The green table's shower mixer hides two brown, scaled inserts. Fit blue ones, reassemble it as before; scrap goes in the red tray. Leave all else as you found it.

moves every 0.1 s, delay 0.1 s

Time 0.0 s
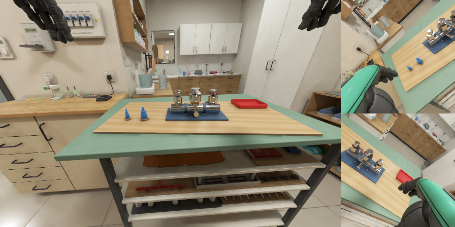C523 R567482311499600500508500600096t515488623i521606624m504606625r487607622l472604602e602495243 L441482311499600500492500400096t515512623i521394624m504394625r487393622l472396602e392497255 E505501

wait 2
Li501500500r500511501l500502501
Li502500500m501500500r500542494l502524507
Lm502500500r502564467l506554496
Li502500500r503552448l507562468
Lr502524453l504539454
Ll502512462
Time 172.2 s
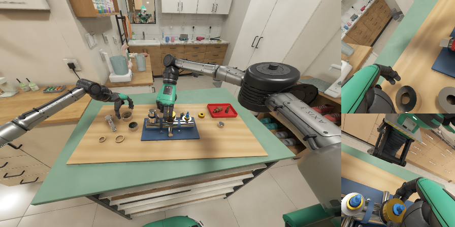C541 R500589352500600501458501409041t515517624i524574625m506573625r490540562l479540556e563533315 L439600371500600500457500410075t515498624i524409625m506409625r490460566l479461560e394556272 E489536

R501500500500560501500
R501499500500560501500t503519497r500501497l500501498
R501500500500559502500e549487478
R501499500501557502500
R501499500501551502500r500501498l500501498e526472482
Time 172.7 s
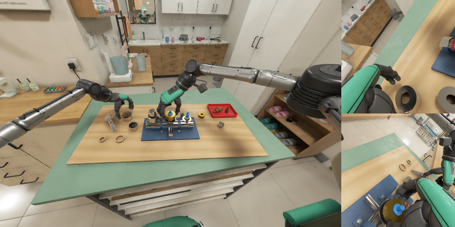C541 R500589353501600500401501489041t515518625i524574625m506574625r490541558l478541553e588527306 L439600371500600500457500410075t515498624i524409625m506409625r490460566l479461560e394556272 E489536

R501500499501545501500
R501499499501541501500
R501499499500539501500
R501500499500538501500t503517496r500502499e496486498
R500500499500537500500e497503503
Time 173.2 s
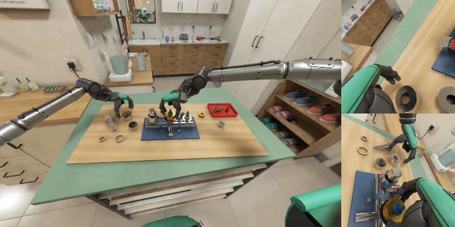C541 R500589353500600500420500560041t515518625i524575625m506574625r490542556l478542551e590514301 L439600371500600500457500410075t515498624i524409625m506409625r490460566l479461560e394556272 E489536

R500500499501543500500e496516508
R500500499501552500500
R500500499501558500500
R499500499501560499500
R499499499501560499500e449497519
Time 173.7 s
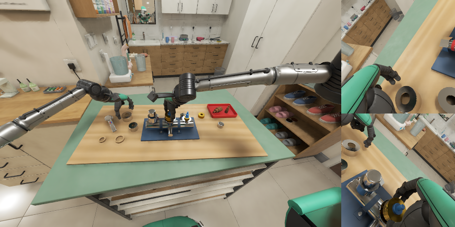C541 R500590353499600499481501598041t516519624i525575625m506574625r490543556l478542551e584519306 L439601371500600500457500410075t515498624i524409625m506409625r490460566l479461560e394556272 E489536

R499499499501560499500e445497518
R500499500501560499500e444498513
R500499500501561499500
R500499499500560499500e450505506
R500499499500560500500e452497501
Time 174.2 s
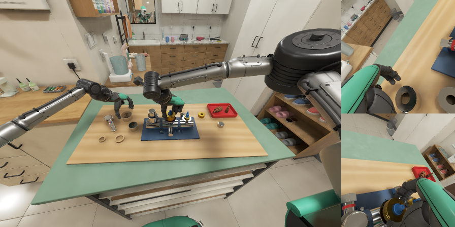C541 R500589353499600501574500567041t516518624i524574625m506574625r490543556l478542551e560518313 L439600371500600500457500410075t515498624i524409625m506409625r490460566l479461560e394556272 E489536

R500499500500553500500e461496498
R500498500501542500500
R500498500500526500500
hold
R500499500500503500500
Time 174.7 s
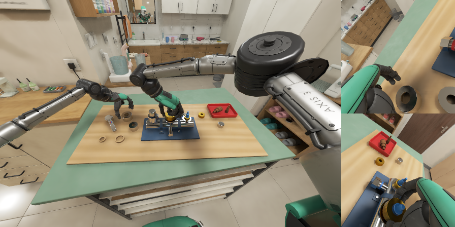C541 R500590352500600500600500491041t516518624i524574625m506574625r490543556l478542551e544520313 L439600371500600500457500410075t515498624i524409625m506409625r490460566l479461560e394556272 E489536

hold
hold
R500499500500499500500t501511498i499493499m500494498
R500499500500498500500t500503500i500498500m500499500
R500498500500496500500t500499500i500501500m500501500
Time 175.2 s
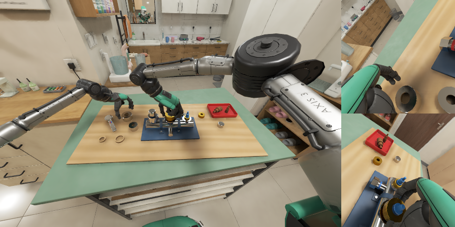C541 R500590352500600500600500491042t516518624i524575625m506574625r490543556l478542551e544520314 L439600371500600500457500410075t515498624i524409625m506409625r490460566l479461560e394556272 E489536

R500499500500491500500t500499500i500501500m500502500
R500499500500477499500t500498500i500502500m500502500
R501500500500462499500t500498500i500503500m500502500e518486499
R501500500500450499500t500496500i500504500m500503500
R501499500500445499500t500498500m500503500e534482495
